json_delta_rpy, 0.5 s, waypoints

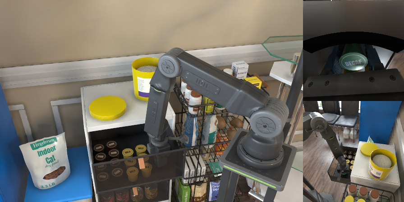R 383 -43 643, 0 0 -100, -84 55 0, 47. Camera -82 735 1553, 45 -70 -56, -84 -54 0

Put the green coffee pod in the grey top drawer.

{"arm": {"position": {"x": -0.4, "y": -0.4, "z": 0.1}, "rotation": {"roll": -0.1, "pitch": 0.2, "yaw": -0.3}, "grip": 0.63}}
